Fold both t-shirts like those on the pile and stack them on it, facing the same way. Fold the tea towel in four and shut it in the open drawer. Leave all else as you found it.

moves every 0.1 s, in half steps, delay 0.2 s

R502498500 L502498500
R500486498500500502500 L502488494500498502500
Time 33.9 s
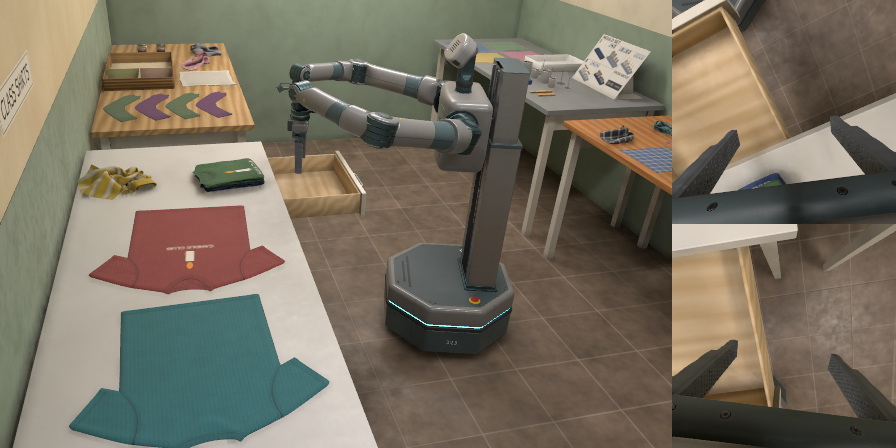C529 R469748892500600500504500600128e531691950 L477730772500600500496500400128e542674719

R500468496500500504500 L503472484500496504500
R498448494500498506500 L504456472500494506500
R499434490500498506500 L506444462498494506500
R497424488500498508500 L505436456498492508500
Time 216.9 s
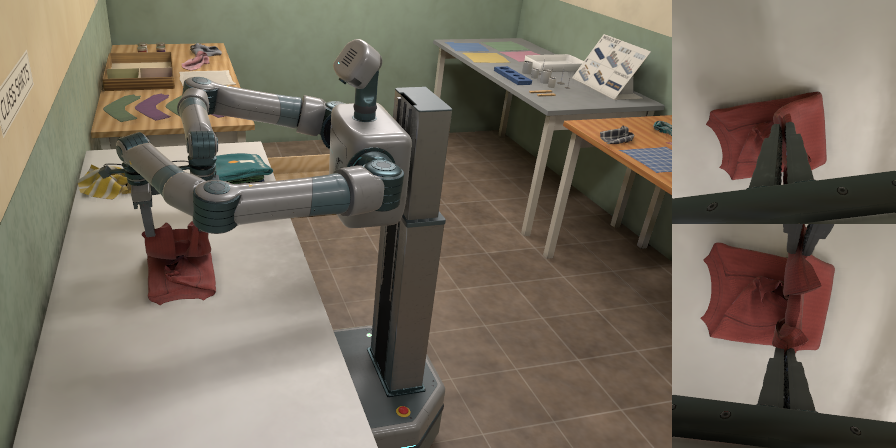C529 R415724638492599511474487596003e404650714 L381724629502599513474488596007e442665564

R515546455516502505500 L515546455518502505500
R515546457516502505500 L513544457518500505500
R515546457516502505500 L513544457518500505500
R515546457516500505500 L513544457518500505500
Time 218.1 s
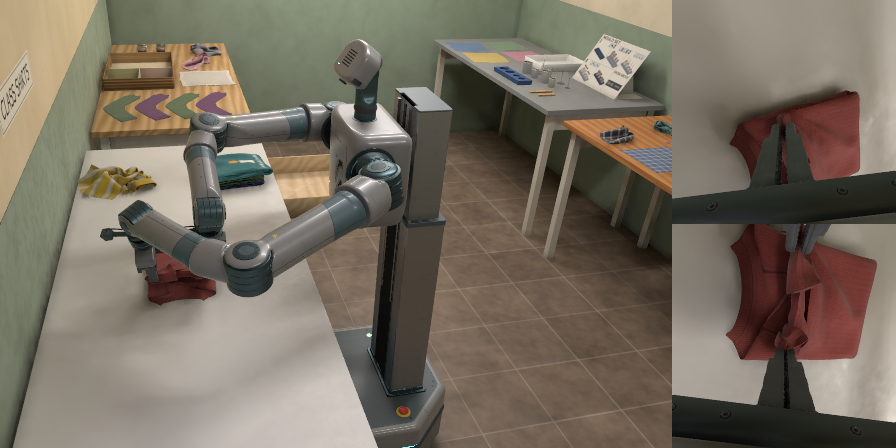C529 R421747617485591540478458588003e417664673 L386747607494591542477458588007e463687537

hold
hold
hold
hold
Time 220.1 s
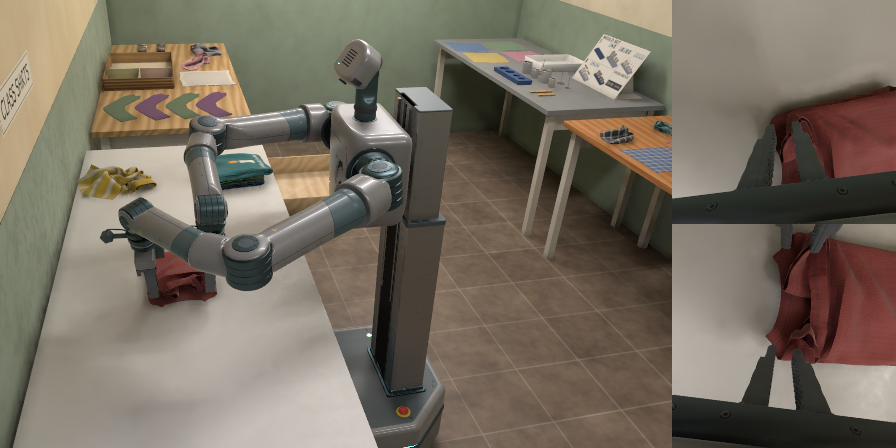C529 R425748604491598518476480595030e416666674 L390748595500598520475480595030e463683536

R490418531476500495500 L492418534476500493500e447434553
R489416543476498493500 L489416545476500493500
R482438563480498495500 L484438563478500495500
R477466583484498495504e461492618 L481466583482500497504
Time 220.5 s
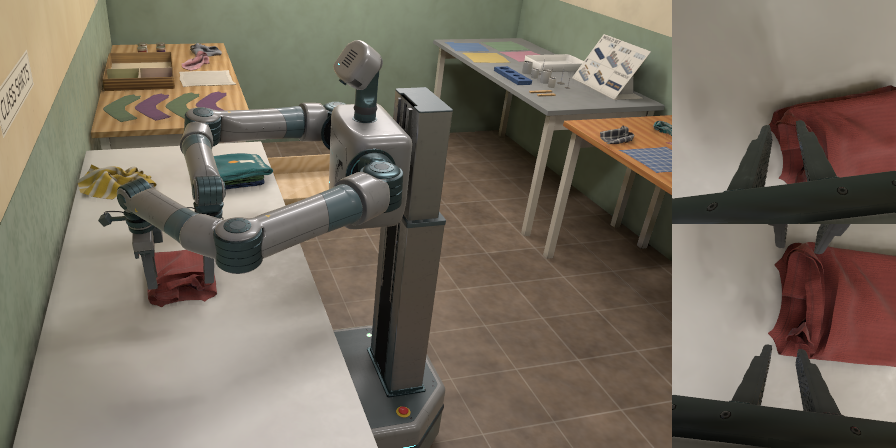C529 R424739605493600504476494597035e411664683 L389739596503600507475494597035e457675541

R470488600488498495500e465498628 L476488599486498497500
R468496608488498495500 L474496607488498499500
R469498612488498495500 L474498611488498499500
R469498612488498495504 L474496611488498499504
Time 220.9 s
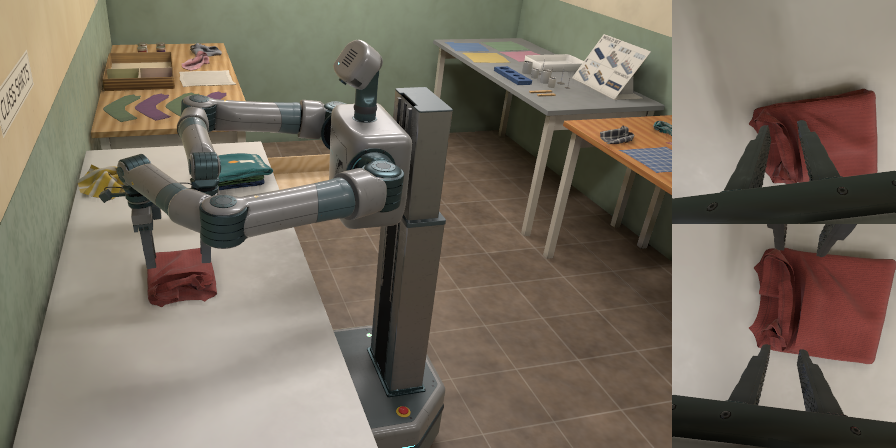C529 R420733619496600494474504597039e405660702 L385733609506600497474504596039e447668554

R471498613490496495500 L476496611488498499500
R470498610490496495500 L476498609488498499500e453492625
R470500608490498495500 L476498609488498499500e458490632
R470500604490498495500 L476498601488498499500
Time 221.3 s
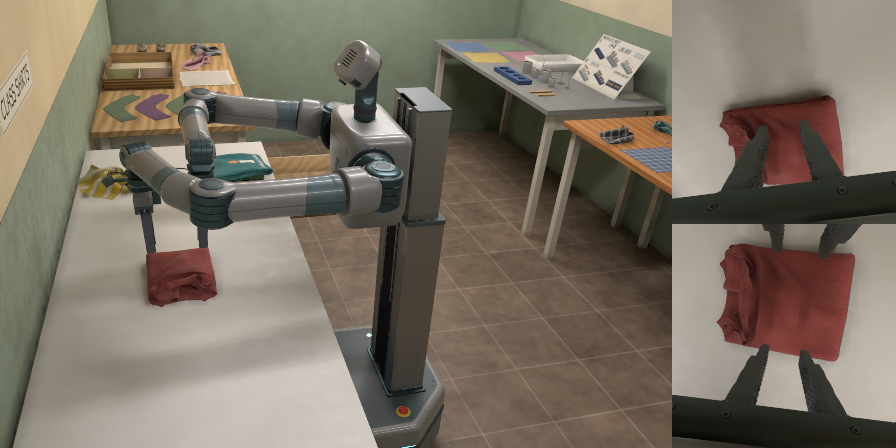C529 R414733637499599487473512596043e401662726 L381733628507599490473511596043e438667572

R480500575 L484498573
R492498540496498498503 L492498540496500502503
L499498510
R502498498502500500500
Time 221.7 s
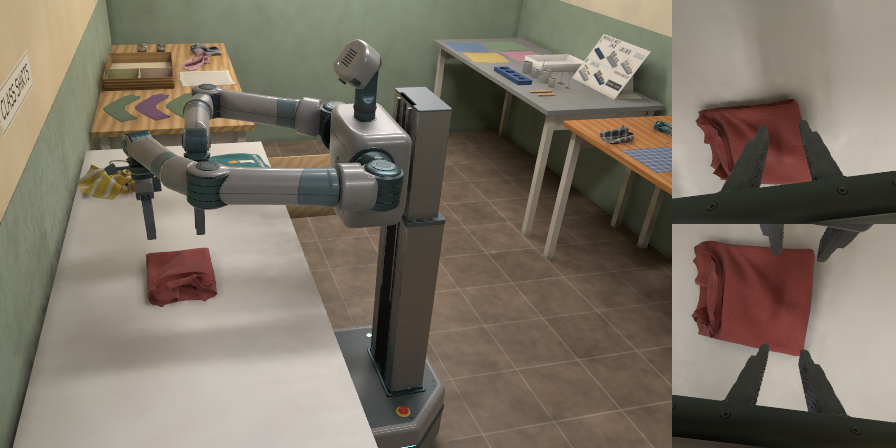C529 R410733653501598482472518594044e403665748 L377733643508598484472517594044e432666592

hold
hold
hold
hold
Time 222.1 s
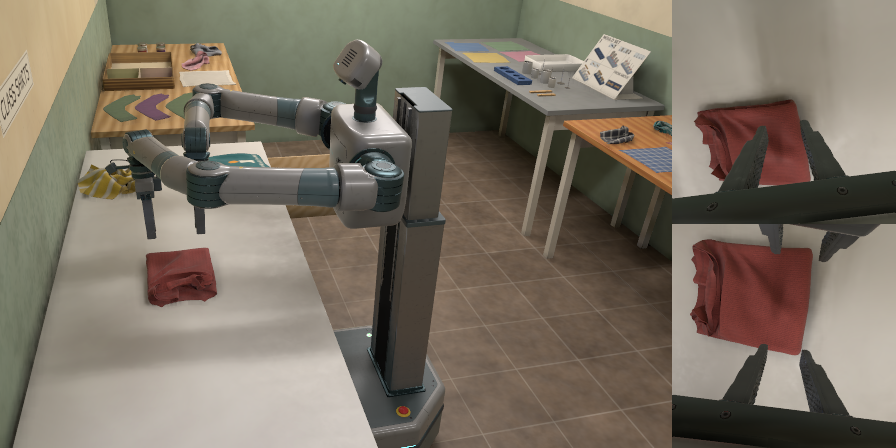C529 R410733653501598482472517594046e403666750 L377733643507598484472517595046e432666594

hold
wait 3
R504498496 L502498496
hold
hold
